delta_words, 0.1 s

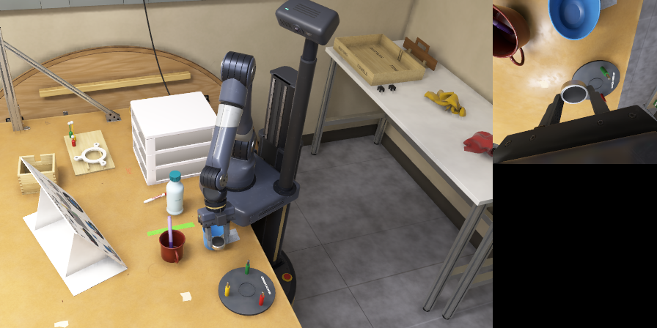R 22 1250 1135, 12 95 -28, 90 2 44, 48. Base. Camera 1407, 6 63 77, 100 -9 0

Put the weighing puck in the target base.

R right 46 down 22 near 35 ccw 11 close 10 B500500500
